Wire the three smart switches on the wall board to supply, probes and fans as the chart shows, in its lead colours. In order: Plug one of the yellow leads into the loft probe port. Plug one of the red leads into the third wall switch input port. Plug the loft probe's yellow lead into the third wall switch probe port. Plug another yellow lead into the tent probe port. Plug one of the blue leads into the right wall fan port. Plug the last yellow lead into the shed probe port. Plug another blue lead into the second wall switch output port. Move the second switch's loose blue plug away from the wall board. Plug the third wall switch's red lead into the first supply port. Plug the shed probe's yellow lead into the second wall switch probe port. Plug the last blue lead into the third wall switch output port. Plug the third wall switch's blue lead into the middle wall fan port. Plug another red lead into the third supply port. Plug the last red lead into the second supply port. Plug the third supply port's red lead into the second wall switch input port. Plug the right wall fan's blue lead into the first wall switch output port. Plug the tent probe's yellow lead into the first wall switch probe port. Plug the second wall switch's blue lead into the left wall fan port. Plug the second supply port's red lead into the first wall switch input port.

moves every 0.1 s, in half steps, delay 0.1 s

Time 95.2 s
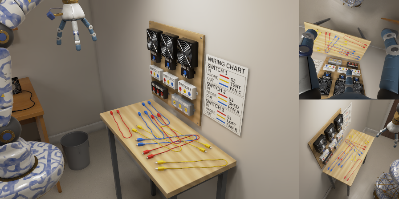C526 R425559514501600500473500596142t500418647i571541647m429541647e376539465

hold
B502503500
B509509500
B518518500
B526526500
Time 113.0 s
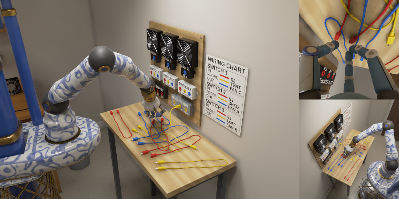C526 R500676566509589545401504514018t500466647i508504646m492504647e456572485

R531514518498498500500
R518506508
hold
hold
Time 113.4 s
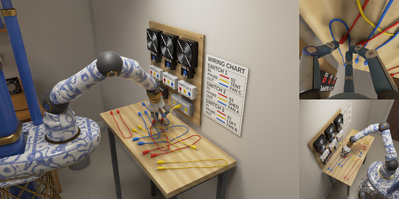C526 R504678569508589544401503512018t500466647i508504646m492504647e459575488

R500498500
hold
hold
R506502517
R511508532
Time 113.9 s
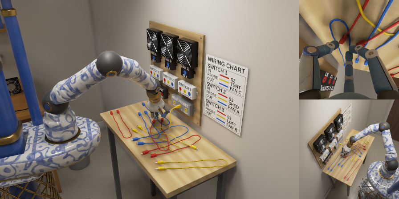C526 R504678570509589544401503513018t500466647i508504646m492504647e460575489

R512522528498500498500
R511534512
R508528507
R505518503
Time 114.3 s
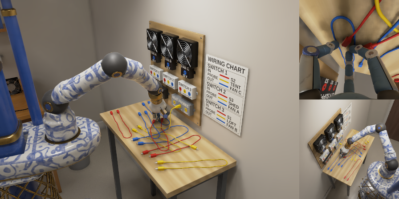C526 R507684574509590543401504513018t500466647i508504646m492504647e464579494

R502508502
hold
R498504500m501500500
R494502501
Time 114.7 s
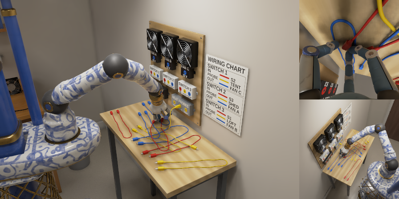C526 R507685574509590543401504513017t500466647i506504645m492504647e464579494

R496500499i501500501
R499498496
R502498489
R501500485
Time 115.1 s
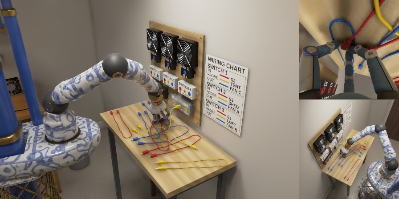C526 R507684573509590543401504513017t500466647i506503646m492504647e463579493

R499500484
R497500484
R498502490
R499506494
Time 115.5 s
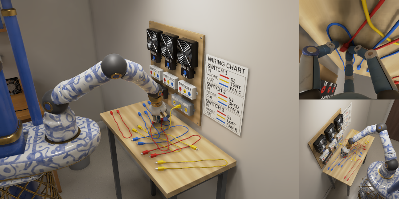C526 R506685571509590544401504513017t500466647i506503646m492504647e463579491

hold
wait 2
R500504500t500506500i499499502m507497499
R500504502
Ri499499502
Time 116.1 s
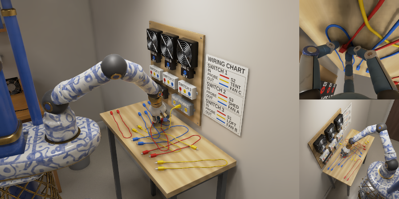C526 R506685570509590543401504513014t500469647i503503645m491504648e463579491

Rt500506500i498498501m509496498
Rt500506500i497498500
Rt500506500i497498500m509497497
R500498502t500507497i492495495m516493491
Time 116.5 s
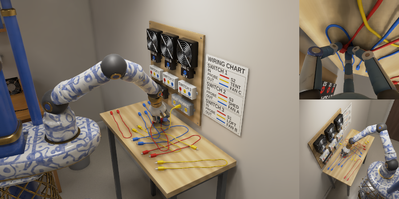C526 R506685570509590543401504513009t500475647i503502647m491503650e463579491

R496490499t500520491i476486481m532484476
R489476494t500531482i464479463m543478458
R484464491t500534479i460478456m545477451
R489476494i461478456
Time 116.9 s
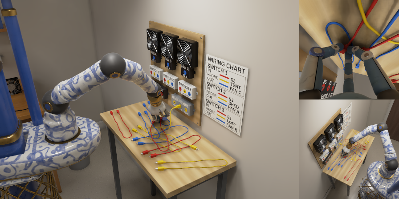C526 R504681569510590543401504513005t500478646i502501647m493501649e460575489

R498492498
hold
hold
R493486497
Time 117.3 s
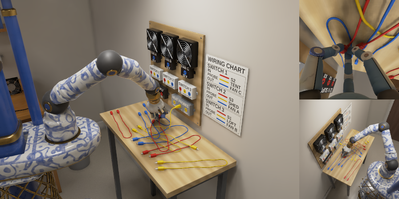C526 R503679569509590543401504513004t500479645i502501647m493501649e459575489

R484472491
R469460480500504500500
R461452472500508502500
R469444472500520502500
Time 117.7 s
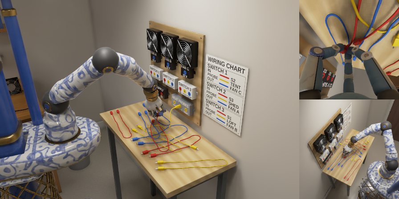C526 R499672566511590543401504515004t500479645i502501647m493501649e452567485

R485438477500532502500
R498436482500536502500
R506436482502536502500
R512436481502538502500
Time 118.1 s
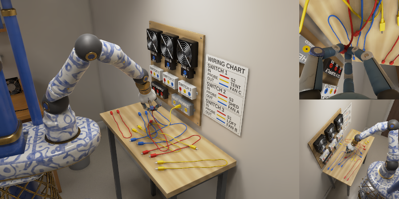C526 R496659561520589540407503538004t500479645i502501647m493501649e437554487

R519438482500538500500
R527442482500538500500
R535448482500536502500
R545458482500536502500
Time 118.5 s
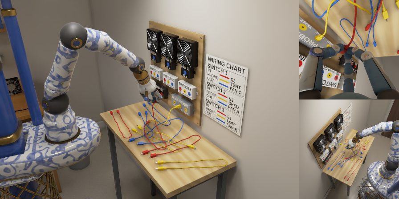C526 R501646556530589534422503563004t500479645i502501647m493501649e427547493

R553466489502538500500
R557478498502536500500
R559488506500532500500
R550494512500520500500
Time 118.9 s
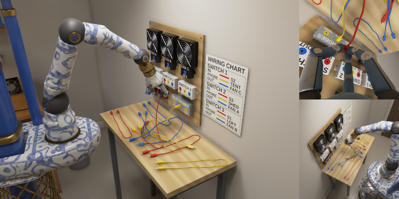C526 R513639554538589526442501581004t500479645i502501647m493501649e430547500

R538498514500508498500
R520498508500502498500
hold
hold
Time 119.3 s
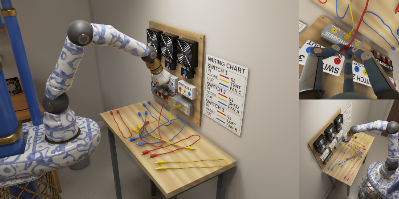C526 R520639557539589523448501585004t500479645i502501647m493501649e434549502

R498500500
R500500502
R504490507498500502500
R509482512
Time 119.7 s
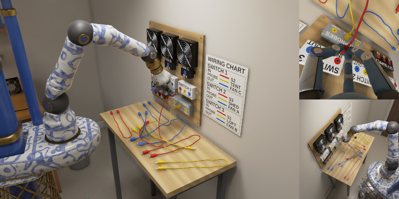C526 R520638557539589523447501585004t500479645i502501647m493501649e434549502

R512482516497500503500
R513486514497498505500
R511492512
R510496506
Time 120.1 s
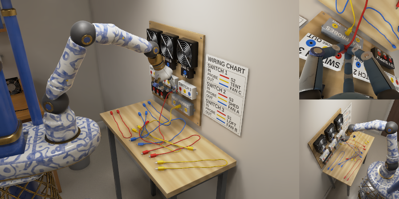C526 R522635560537591522447501585004t500479645i502501647m493501649e437550504

R509496504
R509498504
R509500504
R507500505
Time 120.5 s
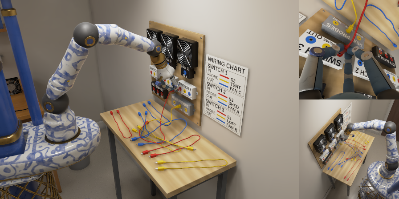C526 R524635561536591522447501585004t500479645i502501647m493501649e439552504

R507500505
R510500506
R512500508
R514502509
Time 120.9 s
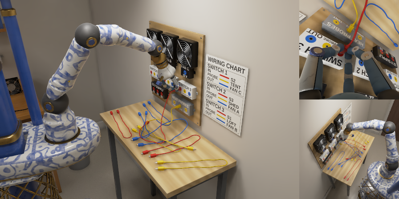C526 R526634562537591521447501585004t500479645i502501647m493501649e440552505

R514502509
R514502509t500531481
R514504509
R515504511
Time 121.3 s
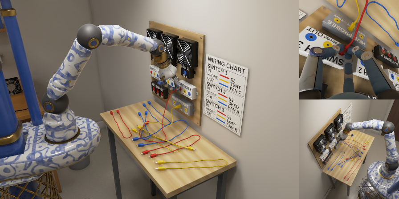C526 R527634562536591521447501585004t500479645i502501647m493501649e441553505

R515504511
hold
R510504506
R503504503
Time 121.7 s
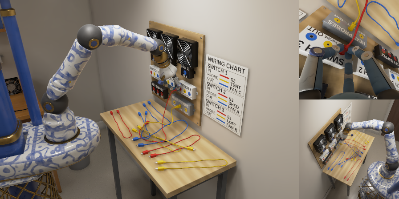C526 R527634562536591521447501585004t500479645i503501647m494501649e441553505

R501502504
R500502502
hold
hold
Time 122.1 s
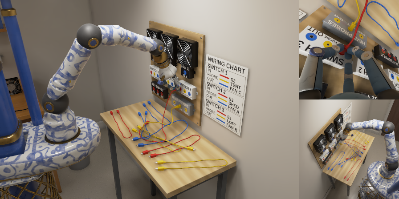C526 R527634562537590521447502585004t500479645i502501647m493501649e440553505

Rt500497498i489494491m517493488
Rt500483499i505503500m498504499
Rt500485498
Rt500483498m500503498
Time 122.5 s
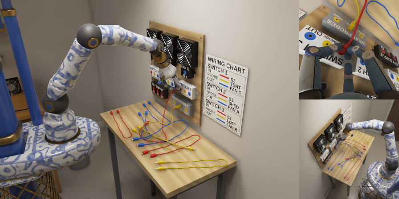C526 R527635563537590522447501585016t500467644i506502646m492503648e441553505

Rt500496500m501502497
Rt500503502m501501497
Rt500507503m501500498
Rm501499500
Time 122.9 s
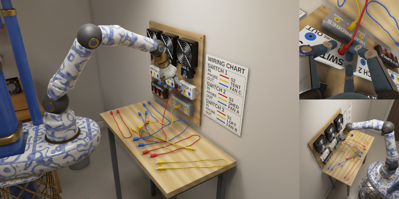C526 R527635563537590522447501585019t500465645i508504647m493505645e441553505

Rt500502501m500499501
hold
hold
R489486494
R475470489
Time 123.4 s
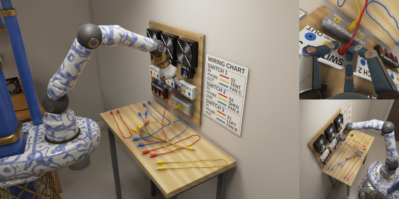C526 R526634562537590522447501585018t500467646i508504647m492504647e439552505

R459452482500502500500
R449444474500504500500
R445446455500514500500
R449458433500524500500
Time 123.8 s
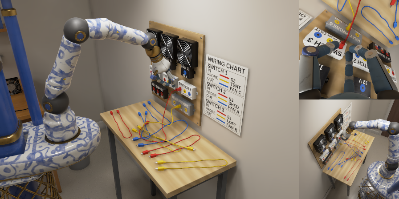C526 R516623556538590520451502587018t500467646i508504647m492504647e424544504

R470492419500532500500t500499501
R495530409498534500500
R513554411498534500500
R523564417498534500500
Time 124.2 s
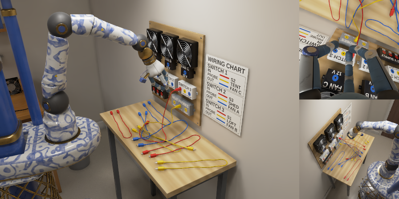C526 R514627537543590510474502597018t500466647i508504647m492504647e416541504

R529570424498534500500
R534574429498536498500
R535576433498536498500
R535580437498536498500
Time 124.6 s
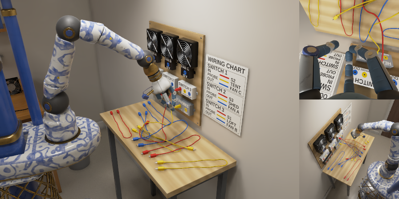C526 R521643520544590498500502600018t500466647i508504647m492504647e427545502

R539582444497536497500
R543584452497534497500
R543582462498532498500
R541580473498530498500
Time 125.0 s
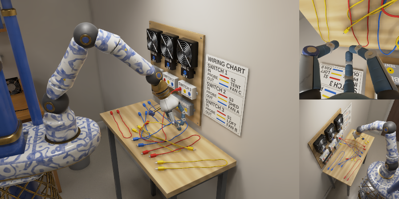C526 R530661509542590486526503597018t500466647i508504647m492504647e442554505

R536570488498524498500
R533560499498516498500
R525548503498510498500
R518534506
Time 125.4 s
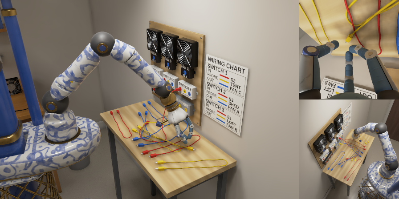C526 R537675508540589479539504592018t500466647i508504647m492504647e453564510

R509518504
hold
hold
hold
hold
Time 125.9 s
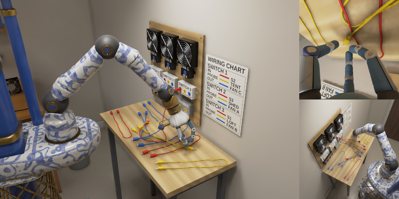C526 R538677508540589479539504592018t500466647i508504647m492504647e455565512

R503510495502496502500
R506522490502492502500
R507530494502492502500
R506528501502494502500
